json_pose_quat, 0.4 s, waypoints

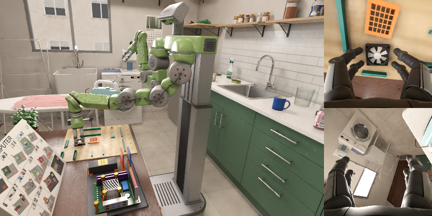R 223 -632 1230, 24 -75 -62, 73 56 -39, 126, tips 18 -74 147, 18 74 147, -18 74 147, -18 -74 147. L 620 -11 786, -1 0 -100, -12 99 0, 70, tips 19 43 146, 18 -43 147, -18 -43 147, -18 43 147. Base. Camera 464 1116 1381, -28 -90 -34, -96 29 4
{"right": {"position": [0.223, -0.632, 1.230], "rotation": [0.276, 0.327, 0.838, -0.338], "gripper": 0.126, "thumb": [0.018, -0.074, 0.147], "index": [0.018, 0.074, 0.147], "middle": [-0.018, 0.074, 0.147], "ring": [-0.018, -0.074, 0.147]}, "left": {"position": [0.620, -0.011, 0.786], "rotation": [0.004, 0.059, -0.998, 0.000], "gripper": 0.070, "thumb": [0.019, 0.043, 0.146], "index": [0.018, -0.043, 0.147], "middle": [-0.018, -0.043, 0.147], "ring": [-0.018, 0.043, 0.147]}, "base": [0.000, 0.000, 0.000]}

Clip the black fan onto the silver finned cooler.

{"left": {"position": [0.620, -0.011, 0.775], "rotation": [0.001, 0.060, -0.998, -0.001], "gripper": 0.071, "ring": [-0.018, 0.044, 0.147]}}
